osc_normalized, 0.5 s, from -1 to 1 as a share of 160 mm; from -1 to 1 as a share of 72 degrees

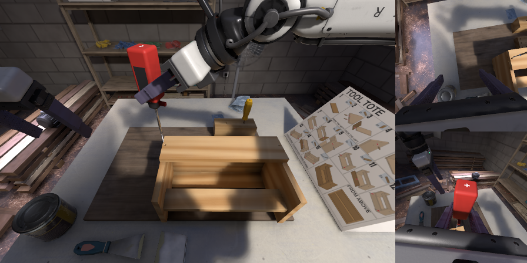R 462 110 367, 28 76 -58, 94 -34 1, 42. L 413 325 290, 34 0 -94, 0 -100 0, 112. Base. Head 0 43. Camera 153 0 531, 73 0 -68, 0 -100 0

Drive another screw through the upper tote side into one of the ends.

[-0.008, -0.017, -0.038, 0.006, 0.000, 0.000, 0.50, 0.000, 0.000, 0.000, 0.000, 0.000, 0.000, -0.74, 0.000, 0.000, 0.000, 0.000, 0.000]
